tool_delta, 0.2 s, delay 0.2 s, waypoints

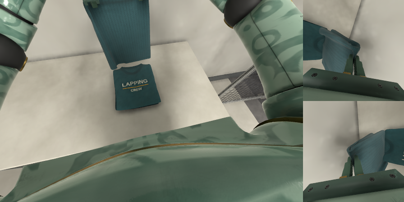R -47 182 586, -21 77 60, 26 63 -73, 7. L -226 181 519, -22 77 59, -26 -63 73, 6. Base. Camera 591, 0 90 44, 100 0 0

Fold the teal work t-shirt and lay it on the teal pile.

R494486513511508510499 L504531528490491509497 B500499500
